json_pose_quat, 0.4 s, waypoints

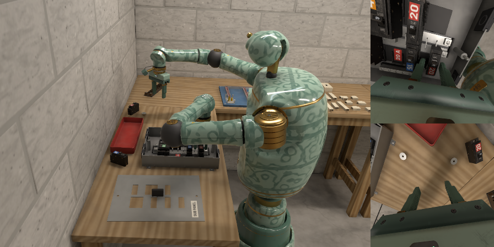R 610 -320 1015, 1 0 -100, 87 -50 1, 62. L 326 -20 918, 0 0 -100, -98 -21 0, 36. Base. Camera 166 1155 1661, 17 -87 -47, -98 -22 4
{"right": {"position": [0.610, -0.320, 1.015], "rotation": [0.002, 0.865, 0.501, 0.003], "gripper": 0.062}, "left": {"position": [0.326, -0.020, 0.918], "rotation": [0.000, 0.779, -0.627, 0.000], "gripper": 0.036}, "base": [0.000, 0.000, 0.000]}

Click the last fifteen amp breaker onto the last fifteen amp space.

{"left": {"position": [0.346, -0.012, 0.980], "rotation": [0.000, 0.800, -0.600, 0.001]}}
